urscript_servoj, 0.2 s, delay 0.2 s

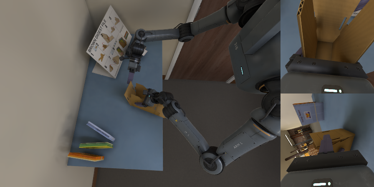R joints 37 10 -20 63 -71 -14 -78, 597 6 985, 19 84 -50, -7 -50 -86, 0. L joints 28 37 -62 106 -13 -53 -115, 525 78 917, 66 -25 -71, -35 -94 0, 88. Torso joints 520. Base. Camera 529 421 1828, 0 -38 -93, -100 -5 2
servoj([0.6468, 0.1788, -0.3496, 1.0984, -1.2397, -0.2427, -1.3643]) # right
rq_move(255) # right
servoj([0.4948, 0.6416, -1.0858, 1.8436, -0.2247, -0.9169, -2.0124]) # left
rq_move(17) # left
set_torso([0.520])
set_base([0.000, 0.000, 0.0000])

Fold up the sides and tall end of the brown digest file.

servoj([0.6468, 0.1788, -0.3493, 1.0994, -1.2404, -0.2429, -1.3633]) # right
servoj([0.4927, 0.6489, -1.0761, 1.8332, -0.2393, -0.8938, -2.0031]) # left
rq_move(18) # left
